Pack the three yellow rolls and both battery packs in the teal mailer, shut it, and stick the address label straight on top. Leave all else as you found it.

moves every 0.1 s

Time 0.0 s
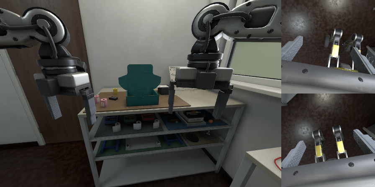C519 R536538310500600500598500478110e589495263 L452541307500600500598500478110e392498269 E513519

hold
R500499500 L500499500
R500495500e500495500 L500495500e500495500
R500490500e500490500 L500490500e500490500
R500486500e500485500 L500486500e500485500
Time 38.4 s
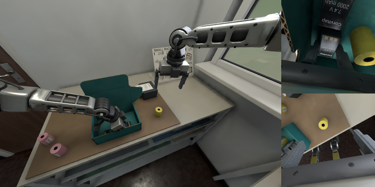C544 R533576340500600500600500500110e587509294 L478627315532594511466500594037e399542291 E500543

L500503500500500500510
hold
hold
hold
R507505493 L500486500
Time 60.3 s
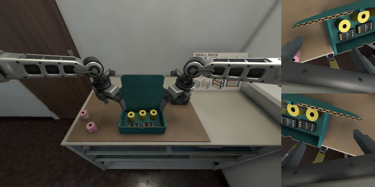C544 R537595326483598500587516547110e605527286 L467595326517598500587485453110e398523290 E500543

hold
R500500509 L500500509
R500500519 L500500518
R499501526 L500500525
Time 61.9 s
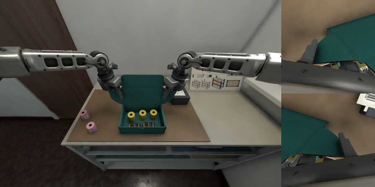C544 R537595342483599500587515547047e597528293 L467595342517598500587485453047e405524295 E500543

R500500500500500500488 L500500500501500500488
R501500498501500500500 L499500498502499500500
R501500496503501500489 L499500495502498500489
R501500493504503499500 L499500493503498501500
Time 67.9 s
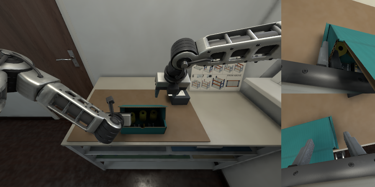C544 R525576326500597525600501498068e594508290 L475606324500567574600500500003e417530301 E500543

R462477480486498500500e468486512
R460475480487499500500e465485511
R460476480488499500500
R463480481489499500500
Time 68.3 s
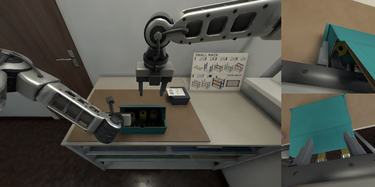C544 R508565317500600506600500500068e579502295 L475606324500567574600500500003e417530301 E500543

R474491485493499500500
R486503489496500500500
R494515491
R498523491
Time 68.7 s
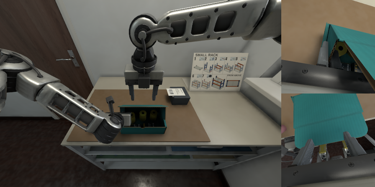C544 R502568312500600500600500500068e572503298 L475606324500567574600500500003e417530301 E500543

R500523492
R501518494
R501510497
hold
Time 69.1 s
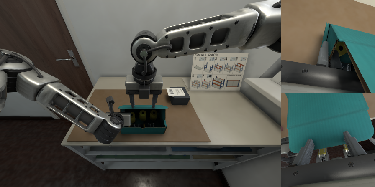C544 R502574310500600500600500500068e572506299 L475606324500567574600500500003e417530301 E500543

R500501500
hold
L500501499498500500519
hold
hold
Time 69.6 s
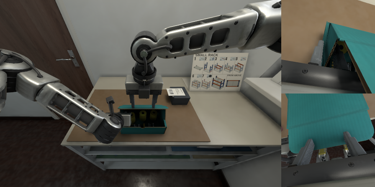C544 R502574310500600500600500500068e572506299 L475606323500568573600500500022e417530301 E500543

L500500501500500500500
L500500499
L499500490497500500500
L500500481493500500500
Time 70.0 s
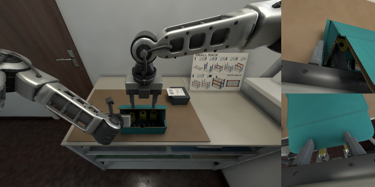C544 R502574310500600500600500500068e572506299 L475606320500571571600500500022e417530301 E500543

L500500475490500500500
L500500471489500500500
L499500473490500500500
L497500479492500500500
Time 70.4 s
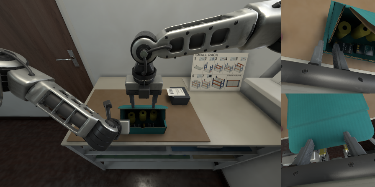C544 R502574310500600500600500500068e572506299 L475606309500580559600500500022e415529301 E500543

L488500488
L478500497
L476501504498500500500
L480501511496499499500
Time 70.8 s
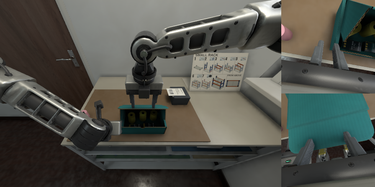C544 R502574310500600500600500500068e572506299 L466606308501583556600499500022e407527296 E500543

L481502523493498498500e467494478
L479503535490497496500e465502473
L479503541488497495500e473502477
R500502499 L483503544488498494497
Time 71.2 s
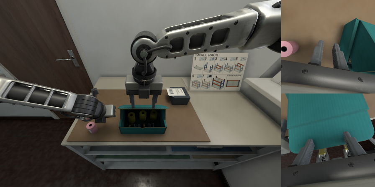C544 R502574310500600500600500500068e572506299 L457608324504591542600494505020e393526286 E500543

R500508493e499499500 L490502546488499492500
R500515487e499501501 L497501546488500490494
R500519484e498504502 L510501542491501487500
R500522482 L522502536493501485487
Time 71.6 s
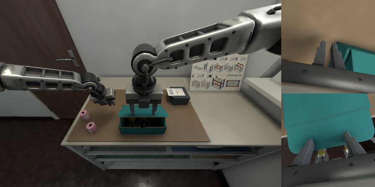C544 R502581304500600500600500500068e571507299 L459609343520594527597477507000e395525288 E500543

R500524482 L533502527493502484500
R501525484 L541502520492503482500
R501526486501499500500 L546504510489505481500
R500527488502499500500 L549506502487507482500
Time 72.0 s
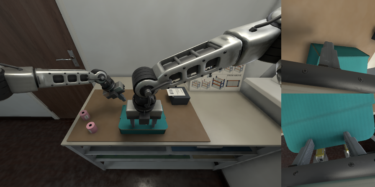C544 R502593297500600502600500500068e569511301 L477610350546588511588453507000e403535294 E500543

R500526490503500500500 L551508498488508482500
R500526492504500500500 L550508496490508482500
R500525494505500500500e489508504 L538507494493506486500
R500523496505500500500e487506503 L525507492495504491500
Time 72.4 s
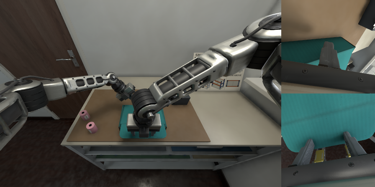C544 R502604294500600508600500500068e565515303 L496613348566575494575435507000e415549299 E500543

R500522497505500500500 L512506490
R500521498505500500500 L504505489
R500518499506500500500 L500503493
R500514501507500500500
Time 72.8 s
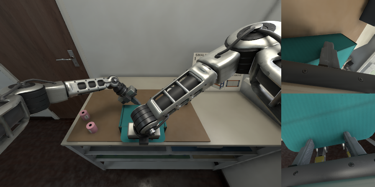C544 R502612293500599517600500500068e560519305 L499615345567574492574433507000e416552298 E500543

R500512502508500499500
R500512503509500500500
R500513504509500500500
R500511504508500500500
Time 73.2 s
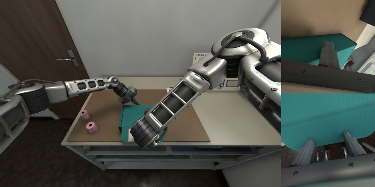C544 R502617295500595531600500500068e554522305 L498615345567574492574434507000e416552298 E500543

R501502500499500500500
R501492497490500499500
R501481498486500500500
R500473500485500500500
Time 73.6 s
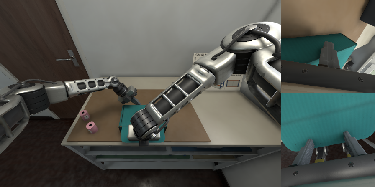C544 R502611293500598517600500500068e558519305 L498615345567574492574434507000e416552298 E500543

R499469503486500500500
R499468504488500500500
R500468507490500500500
R500470506491500500500
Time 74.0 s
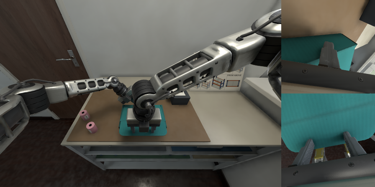C544 R502597296500600500600500500068e567513303 L498615345567574492574434507000e416552298 E500543

R500477492491501500500
R500484477491501500500e505495498
R500491472492500500500e501496499
R500496476495500500500e499499500
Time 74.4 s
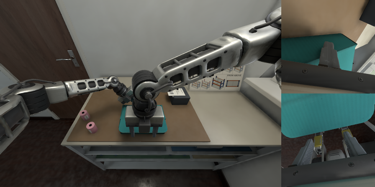C544 R502591287500599488600500500068e569511302 L498615345567574492574434507000e416552298 E500543

R500499486497500500500e498500500
hold
hold
hold
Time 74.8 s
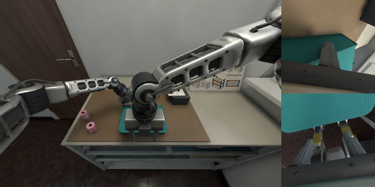C544 R502591284500599486600500500068e569511301 L498615345567574492574434507000e416552298 E500543

R500510504
R500519508
R500520510
R500516512501500500500
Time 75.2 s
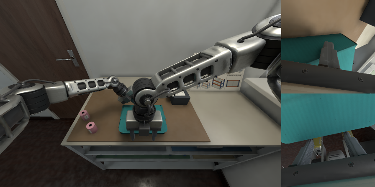C544 R502598288500599486600500500068e568515303 L498615345567574492574434507000e416552298 E500543

R500512513502500500500
R500508515503500500500
R500506518504500500500
R500506520504500500500
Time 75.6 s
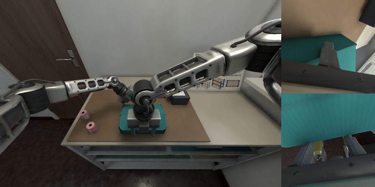C544 R502601293500599489600500500068e568517303 L498615346567574493574433507000e416552298 E500543

R500508519504500500500
R500510518505500500500
R500511516506500500500
R500511516507501500500
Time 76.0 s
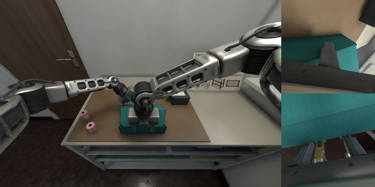C544 R502606300500600496600500500068e567519304 L498615345567574493574433507000e416552298 E500543

R500509517508500500500
R500508518510500500500e493496500
R500507518512500500500
R500505518512500500500
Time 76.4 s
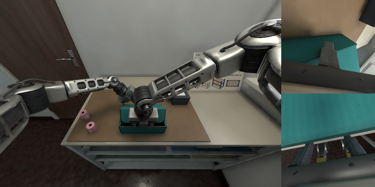C544 R502609307500599511600500500068e564518304 L498615345567574493574433507000e416551298 E500543

R500506515512500500500
R500509510511500500500
R500511505509500500500
R500511502506500500500
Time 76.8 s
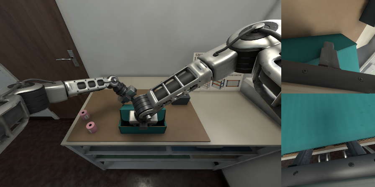C544 R502613311500597526600500500068e561519305 L498615345567574493574433507000e416551298 E500543

R500507501503500500500
R500504501
hold
hold
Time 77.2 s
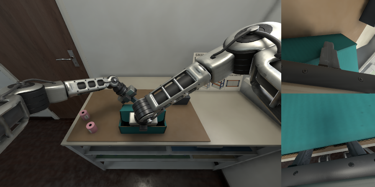C544 R502614311500596528600500500068e560520305 L498615345567574493574433507000e416551298 E500543

L500493502
L498483505
L496469502
L493461493e482474497
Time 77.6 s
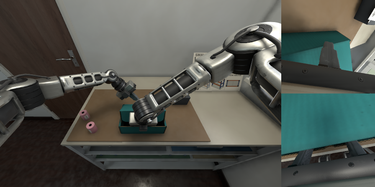C544 R502614311500596528600500500068e560520305 L497605346567574493574434507000e414548299 E500543

L491465478
L490476466501500500500
L491488465
L494497471
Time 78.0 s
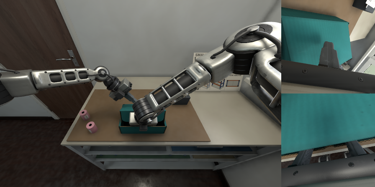C544 R502614311500596528600500500068e560520305 L493596332567574494575434506000e402539293 E500543

L497505481
L499510490
L500511493
L500513493
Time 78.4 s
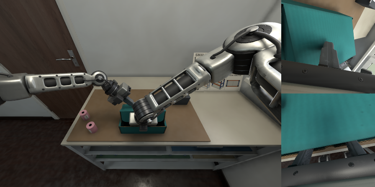C544 R502614311500596528600500500068e560520305 L492598328567574495574433506000e398539291 E500543

L500516492
R500498501 L500515493
R500491499 L500510496
R500485497
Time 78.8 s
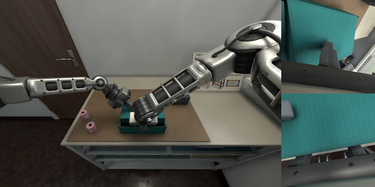C544 R502612310500596527600500500068e560519305 L492602326567574494574433506000e398541290 E500543

R500484492
R500484487
R501484483
R501484481 L500503500
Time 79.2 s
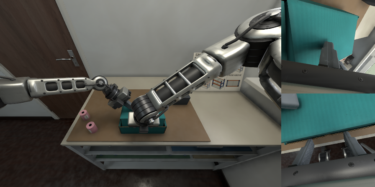C544 R502605304500596528600500500068e561514304 L492602326567574493574433506000e398541290 E500543

R500485481 L500506500
R500487484 L501509499
R500492492 L500510498501500500500
R500498498 L500510497
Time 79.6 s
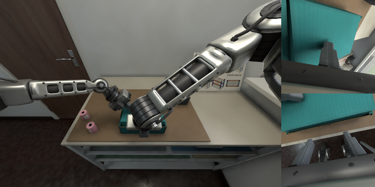C544 R502600299500596528600500500068e561511303 L492605325567574494574433506000e398542290 E500543

L500508496
L500506495
L500506494
L500506493
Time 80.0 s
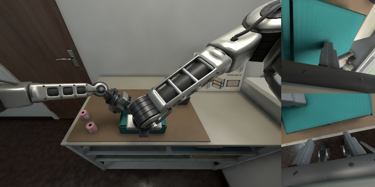C544 R502601299500596527600500500068e561511302 L492607323567574494574433506000e398543289 E500543

L501505494e500498500
L501505493
L501505493
L500506494
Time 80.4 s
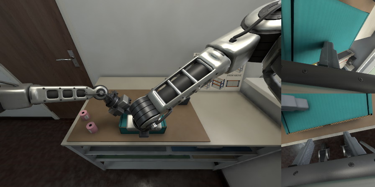C544 R502601299500596527600500500068e561511303 L493609320567574494574433506000e397544289 E500543

hold
hold
hold
R511493504498501498500 L500488498
R524485509495502496500 L499475498499501501500
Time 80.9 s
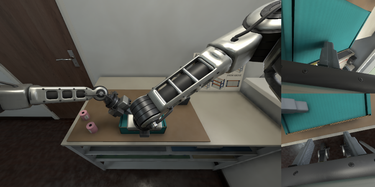C544 R504600299502597526600498500068e563510302 L493608319567574494574433506000e397543289 E500543

R535478513493503493500 L496474502500501506500
R542474515492502491497 L493483503501501512500
R543472518493499492500e536482481 L491490502502501518500
R543474521495496492497 L489495502502501522500e520467514
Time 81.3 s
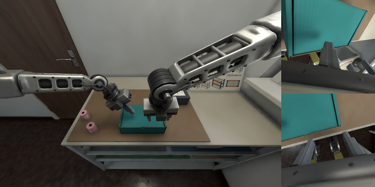C544 R521589306513598516599488499065e579503295 L489600320553584494585447504000e399533291 E500543

R542480528498492492500 L489497503502501525500
R541486534501489492500 L489498504503501526500
R540493539505488491500 L488496505503501525500
R539500541507488491496 L487493507503501522500
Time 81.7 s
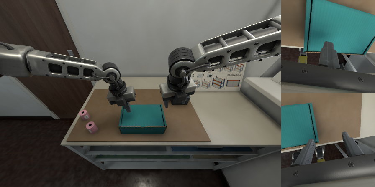C544 R539582321522596519596476513062e590501289 L484598322518598497598482501000e411519298 E500543

R536506543508489490500e509503497 L487490507503501516500
R533510545510491489500e504510503 L489489505502500511500
R525514547511493486500e497523513 L494492503
R516519548510495484500e483525521
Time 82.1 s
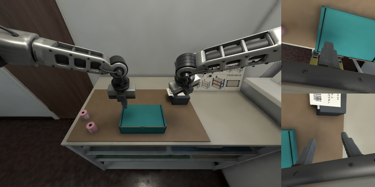C544 R554586340534587535588457521058e593507291 L480594324500600501600500500000e417514299 E500543

R502522548509499483500e466527528
R489524544509503482500e452533531
R477525538509505483500
R470524533509507484500
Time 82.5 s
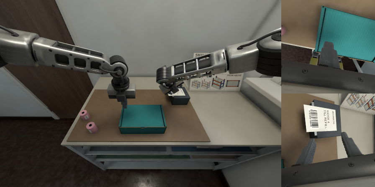C544 R552596360556570543574434512058e573521303 L480594324500600500600500500000e417514299 E500543

R472520526507506488500
R478516518505505492500e460536504 Le500501500
R489509509503503495500e481525500
R495504502
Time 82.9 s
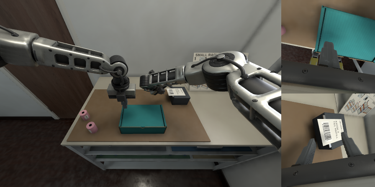C544 R544603368569558542564423501058e555534306 L480594324500600500600500500000e417514299 E500543

hold
hold
hold
hold
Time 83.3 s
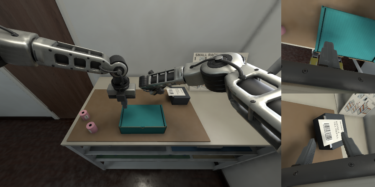C544 R543603368569558543564423501058e554535306 L480594324501600500600499500000e417514299 E500543

R505504503
R511507506
R515510508
R516510509500499500500
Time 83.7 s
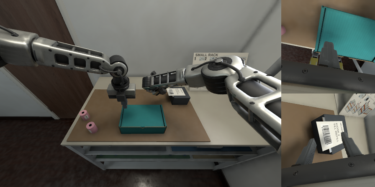C544 R548606371569558543564423501058e556536306 L480594324501600500600499500000e417514299 E500543

R514509508
R511507507
R507504504
hold
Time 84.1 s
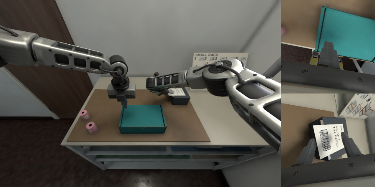C544 R552609373569558543564423501058e557539306 L480594324501600500600499500000e417514299 E500543

hold
R500500500500500500460
R500500500500500500460
R500500500500500500460
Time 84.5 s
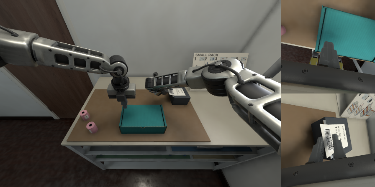C544 R551608373568558544564423502011e557539306 L480594324501600500600499500000e417514299 E500543

R507500500500501499479
R508503500500501500500
hold
R507504500
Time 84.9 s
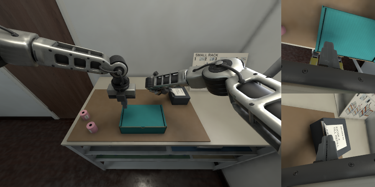C544 R551607373568558544564423500000e557538306 L480594324501600501600499500000e417514299 E500543

R508498500
R509491500
R510484500
R504481499
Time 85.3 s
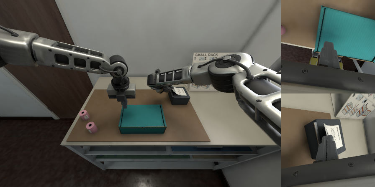C544 R554603373569558544564423501000e560535306 L480594324501600500600499500000e417514299 E500543

R504477500
R505474501
R506475500
R505479499
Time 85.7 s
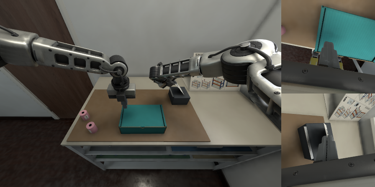C544 R556592373569558544564423501000e564527305 L480594324501600500600499500000e417514299 E500543

R503488500
hold
hold
hold
